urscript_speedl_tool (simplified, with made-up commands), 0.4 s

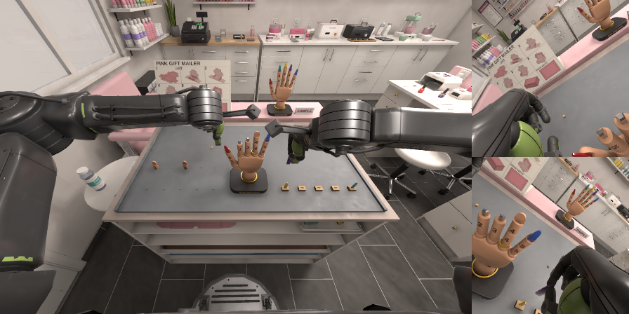R 162 332 322, 1 100 5, 8 -5 100, 0, tips 17 38 106, 19 52 108, 7 45 63, -10 43 56, -22 42 51. L -60 331 414, -2 99 16, 10 16 -98, 11, tips 18 -28 107, 17 -66 108, 6 -43 74, -10 -40 66, -22 -39 60. Base. Head -1 46. Camera 542, 0 72 70, 100 0 0

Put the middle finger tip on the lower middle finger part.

right: speedl(in_tool([0.160, 0.067, -0.123, -0.07, 0.00, -0.04]), a=5)
right: rq_move(254)
right: set_thumb([0.000, 0.000, 0.000])
right: set_index([0.000, 0.000, 0.000])
right: set_middle([0.000, 0.000, 0.000])
right: set_ring([0.000, 0.000, 0.000])
right: set_little([0.000, 0.000, 0.000])
left: speedl(in_tool([-0.194, -0.046, 0.127, 0.05, 0.02, 0.08]), a=5)
left: rq_move(224)
left: set_thumb([0.000, 0.000, 0.000])
left: set_index([0.000, 0.000, 0.000])
left: set_middle([0.000, 0.000, 0.000])
left: set_ring([0.000, 0.000, 0.000])
left: set_little([0.000, 0.000, 0.000])
set_base([0.000, 0.000, 0.000])
set_head([0.00, 0.00])
